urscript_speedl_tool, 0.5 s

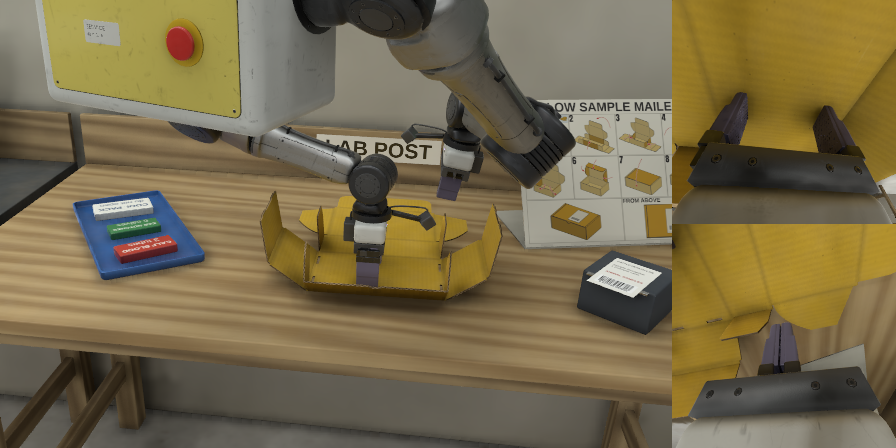R 231 503 1295, -15 99 9, 13 -7 99, 0. L 74 593 1138, 0 100 0, -12 0 -99, 82. Base. Camera 608, 1 41 91, 100 -2 0

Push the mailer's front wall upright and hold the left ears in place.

speedl(in_tool([-0.009, -0.033, 0.087, -0.05, -0.01, -0.03]), a=5) # right
rq_move(241) # right
speedl(in_tool([0.000, 0.000, 0.000, 0.00, 0.00, 0.00]), a=5) # left
rq_move(30) # left
set_base([0.000, 0.000, 0.000])
